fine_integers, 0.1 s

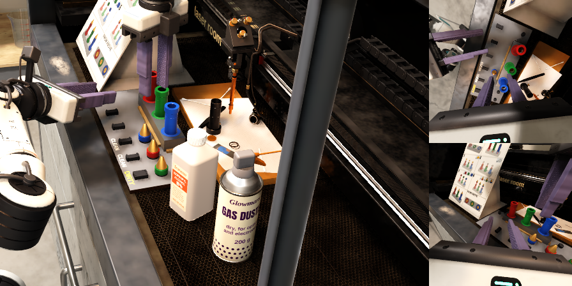R 349 292 78, 51 80 -32, 84 -54 0, 42. L 461 259 126, 0 0 -100, 61 79 0, 38. Base. Camera 559 -793 726, 2 82 -57, 100 3 8
34920,29215,7790,-19151,-10432,-13686,4248,46122,25884,12642,-10069,-29755,-79,3840,0,0,0

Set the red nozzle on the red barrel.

34915,29223,7795,-19125,-10453,-13682,4248,46346,24319,12348,-4262,-31143,78,3990,-2,1,0
